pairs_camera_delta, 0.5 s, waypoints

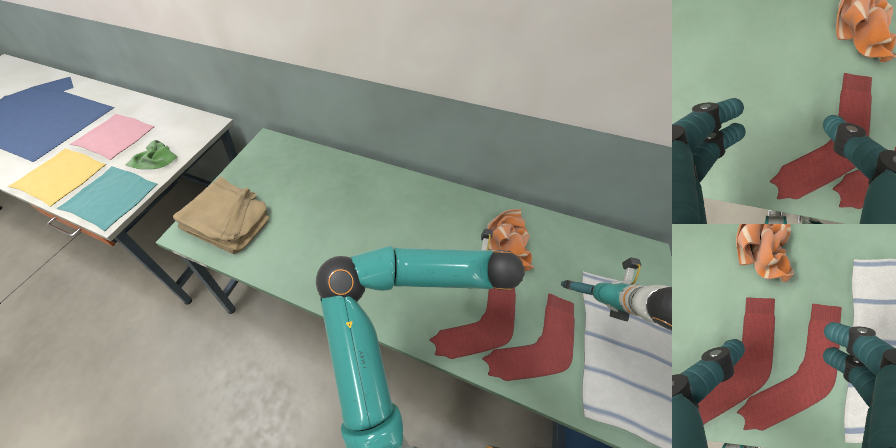R 609 159 741, 16 7 99, 96 23 -17, 65, tips 0 -42 145, 12 40 146, -12 41 146. L 345 103 794, 16 8 98, 96 22 -17, 65, tips 0 42 146, 12 -41 146, -12 -41 147. Base. Camera 1786, -1 -59 -81

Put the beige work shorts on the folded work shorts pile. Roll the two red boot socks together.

R: position x=+1 y=+0 z=+0 rotation rx=+0.0 ry=-0.1 rz=+0.0 grip=+1 thumb thumb_x=+0 thumb_y=+0 thumb_z=+0 index index_x=+0 index_y=+0 index_z=+0 middle middle_x=+0 middle_y=+0 middle_z=+0 | L: position x=+1 y=+0 z=+0 rotation rx=+0.0 ry=-0.1 rz=+0.0 grip=+1 thumb thumb_x=+0 thumb_y=+0 thumb_z=+0 index index_x=+0 index_y=+0 index_z=+0 middle middle_x=+0 middle_y=+0 middle_z=+0 | base forward=+33 left=-72 turn_left=+9.8
